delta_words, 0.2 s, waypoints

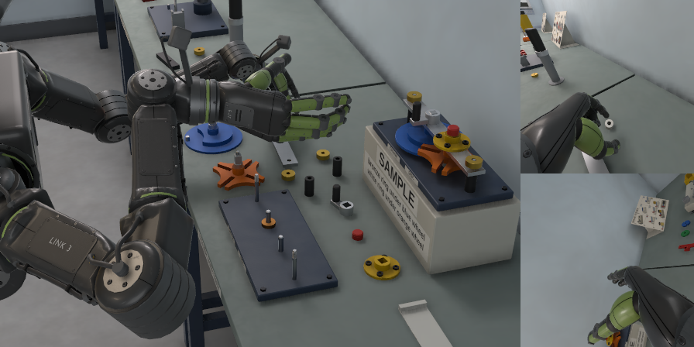R 66 544 1073, 75 -4 66, 65 21 -73, 96, tips 15 -12 123, 21 106 124, 4 106 125, -13 107 122, -28 104 102. L 71 953 1777, 56 83 -3, -6 0 -100, 30, tips 15 -15 125, 15 -76 125, 6 -44 74, -10 -41 66, -21 -39 59. Base. Camera 1027, -1 54 84, 100 1 0

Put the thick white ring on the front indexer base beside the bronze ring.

R near 1 tipaway 0 L right 4 down 24 away 28 ccw 3 tipright 1 close 8t500495500i500503500m500500500r500501500l500499499 B500500500
